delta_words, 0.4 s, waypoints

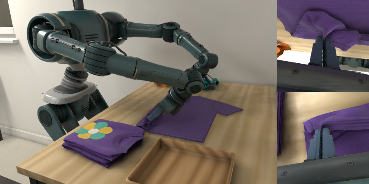R 35 362 801, -63 71 32, 45 -1 89, 2. L 181 351 1043, -44 78 45, -71 0 -70, 4. Base. Camera 1203, -1 31 95, 100 4 0

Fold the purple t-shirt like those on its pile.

R right 5 down 10 near 3 tipaway 1 tipleft 2 close 1 L right 11 down 20 near 6 tipaway 2 cw 2 tipleft 2 close 2 B500500500
